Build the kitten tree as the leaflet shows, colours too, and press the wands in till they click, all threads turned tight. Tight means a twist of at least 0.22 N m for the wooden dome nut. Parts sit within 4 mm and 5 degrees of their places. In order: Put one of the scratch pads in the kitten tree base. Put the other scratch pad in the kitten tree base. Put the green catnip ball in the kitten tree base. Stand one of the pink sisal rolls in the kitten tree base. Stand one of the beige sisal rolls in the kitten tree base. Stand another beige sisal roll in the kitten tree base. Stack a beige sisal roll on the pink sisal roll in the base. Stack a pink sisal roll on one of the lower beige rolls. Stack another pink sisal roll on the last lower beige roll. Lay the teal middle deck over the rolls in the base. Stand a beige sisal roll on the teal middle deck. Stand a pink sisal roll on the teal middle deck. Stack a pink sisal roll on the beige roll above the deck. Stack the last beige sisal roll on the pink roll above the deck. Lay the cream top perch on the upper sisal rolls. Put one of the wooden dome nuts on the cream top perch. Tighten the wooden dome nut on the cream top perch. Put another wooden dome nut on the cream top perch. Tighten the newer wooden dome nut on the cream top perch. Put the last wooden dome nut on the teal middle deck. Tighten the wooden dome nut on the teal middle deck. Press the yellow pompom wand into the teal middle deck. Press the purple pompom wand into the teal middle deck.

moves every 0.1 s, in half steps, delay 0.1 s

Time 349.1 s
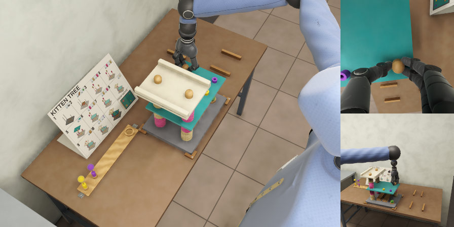C556 R517821538500600500426500567019t500478675i515519677m485522677e617699518

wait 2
Rt500521492i500486495m500483494
Rt500508497i500494498m500493498
Rt500499500i500501500m500501500
Rt500498500i500502500m500502500
Rt500497500i500503500m500503500
Rt500497500i500503500m500504500
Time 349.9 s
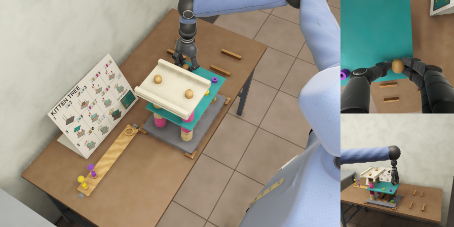C556 R517821539500600500426500568024t500476676i515521677m485523678e617699518

Rt500494500i500507500m500506500
Rt500494500i500507500
Rt500494500m500503500
Rt500495501i500502501
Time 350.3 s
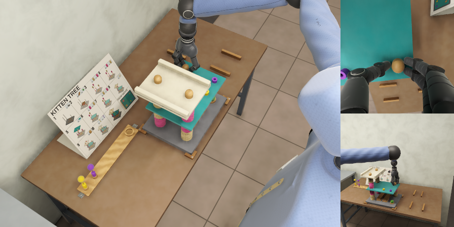C556 R517821539500600500426500567035t500471676i515527677m485529678e617699518

R500494496t500498501
R500480496t500502500i500498500m500498500
R500460496t500506499i500496499m500496500e498474499
R500434496t500505499i500498499m500498500e503458499
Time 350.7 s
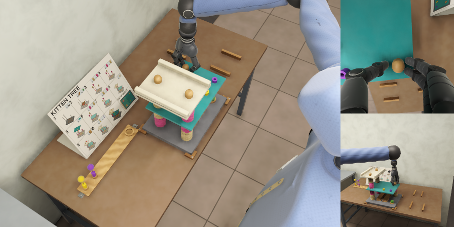C556 R517820538500600500426500567039t500467677i515529678m485529678e618699518

R496410494t500501500i500501500m500501500e501454498
R491396485t500496501i500504501m500504501
R485394475i500505501m500504501
R475402464m500503500e483450494
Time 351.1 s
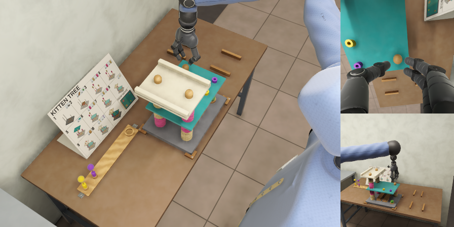C556 R516802537500600501426499567035t500470676i515528678m485528678e619688518

R466408454i500502500e466422489
R458414443e454402481
R452418436e448394474
R448428430498498499500e443406472
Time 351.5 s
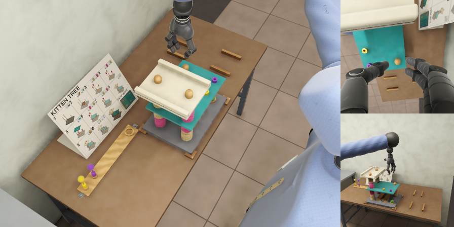C556 R509782528500600501426499567041t500468677i515532678m485531678e614671515

R445436424498494499500e443436476
R441448422500492500500e440468481
R436458418500488500500e438474481
R435468415498486499500e429458472
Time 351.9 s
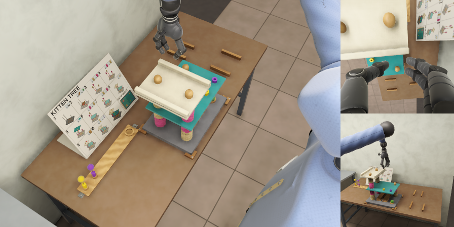C556 R497768512500600501424499565041t500468677i515532678m485531678e602655510

R434474415498486499500e427454467
R429482410500484500500e424474470
R431496411500484500500e426494475
R430506413499484502500e423504476
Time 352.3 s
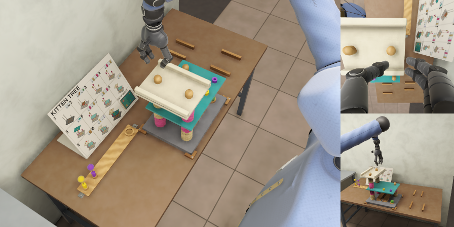C556 R484764497501600501418500557041t500468677i515532678m485531678e586647503

R431514416499484502500e421512475
R432524418499484502500e419518474
R432530418499482502500e417520471
R432534418499482502500e417524469
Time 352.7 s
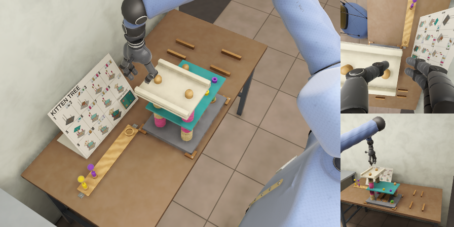C556 R466767476500600501411500545041t500468677i515532678m485531678e568647496

R434540419500482500500e418530467
R436544423499482502500e419536465
R436548424499482502500e424550470
R437548427499482502500
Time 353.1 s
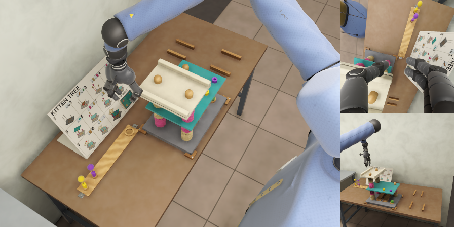C556 R451777459501600500405500532041t500468677i515532678m485531678e550652488

R438552428499482502500
R437552427501482503500
R437552427501482503500e424540445
R438554428501482503500e425540442
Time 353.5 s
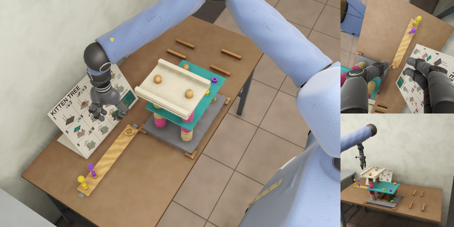C556 R437788444500600500402500519041t500468677i515532678m485531678e533662479

R440556429501482503500e428544441
R440558429501484503500e430548437
R441558431499484502500e433550434
R442562434499484502500
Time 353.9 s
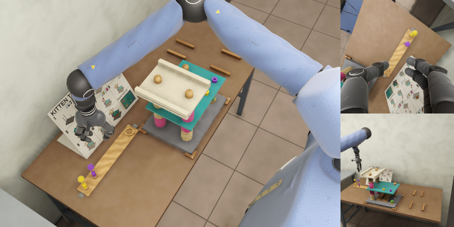C556 R423801428500600500400500505041t500467677i515532678m485531678e517671465

R444566435501484503500
R445572437501486503500
R450576442502486501500e445562422
R459578450501488503500
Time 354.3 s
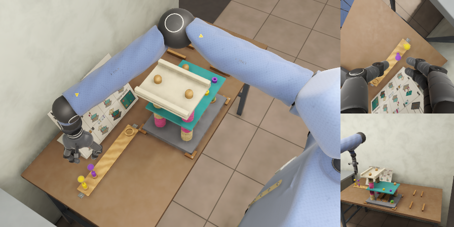C556 R411816414501600500400501494041t500467677i515532678m485531678e504683450

R467578461501488503500
R481560478501492503500e480568471
R494536493e497554492
R502518501e499534502
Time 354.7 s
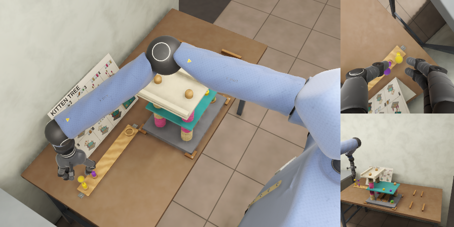C556 R403832406501600500401501485041t500467677i515532678m485531678e496696438

R501510498
R501504498
R501502498
hold
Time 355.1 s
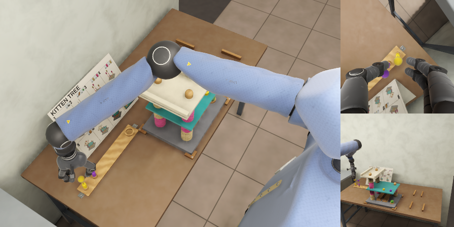C556 R403836406500600500401500485041t500467677i515532678m485531678e496700438

hold
hold
R503496499500498500500
R503498499
R502508501
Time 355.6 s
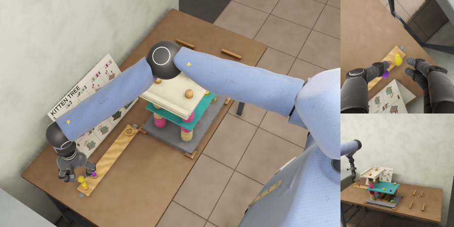C556 R403836406500600500401500484041t500467677i515532678m485531678e496700438

R502520501
R502536501
R500550500t500503500i500497500m500498500e495560487
R501558498t500505500i500495500m500495500e498570486
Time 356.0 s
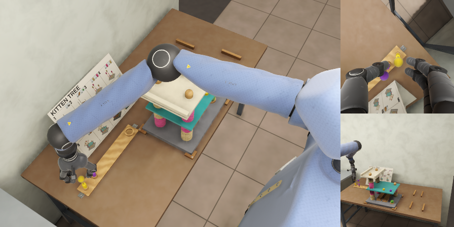C556 R403841406500600500401500484041t500467677i515532678m485531678e496704437

R502556496502502501500t500505500i500495500e498558481
R503554499t500505500i500495500m500496500
R503550499t500502500i500498500m500499500
R503540499t500510497i500492498m500493498
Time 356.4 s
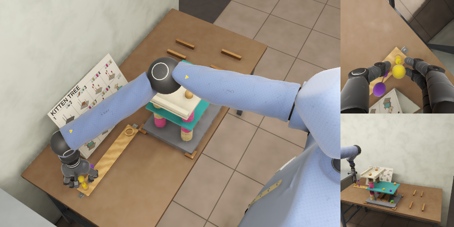C556 R403854406500600500401500485031t500473677i515527678m485527678e496716434

R501528498t500505500i500495500m500496500e500538487
R501514498t500504500e499526488
Rt500502501i500497501m500498501e499516493
Rt500504500i500496500m500496500
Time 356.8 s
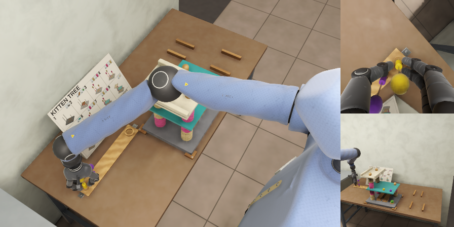C556 R403861406500600500401500485020t500479676i515521678m485522677e496723432

Rt500504500i500495500m500496500
Rt500504500i500495500m500496500
R503498499t500504500i500495500m500496500
Rt500504500i500495500m500496500
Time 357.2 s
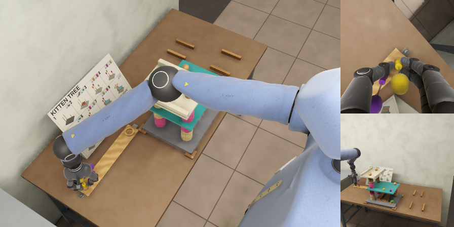C556 R403861406500600501401500485012t500483676i515517678m485519678e496723433

Rt500499500i500500499m500496500
Ri500500499m500496500
Rm500496500
Rm500496500
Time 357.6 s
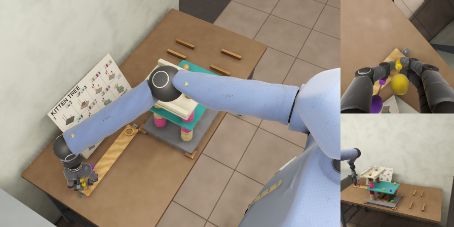C556 R403861406500600501401500485009t500484677i515516678m485514678e496723433

Rt500503499i500498499m500498499
R503498499t500513495i500491497m500492497
R504498500t500515494i500489496m500491496
Rt500514494i500489496m500490496
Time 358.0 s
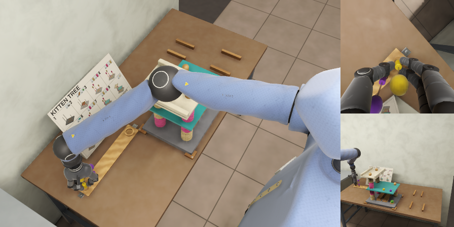C556 R403861406500600501401500485006t500485676i515515677m485512678e496723433

Rt500515493i500486495m500489495
Rt500516492i500485494m500488494
Rt500517492i500484494m500487495
R502490501m500488495
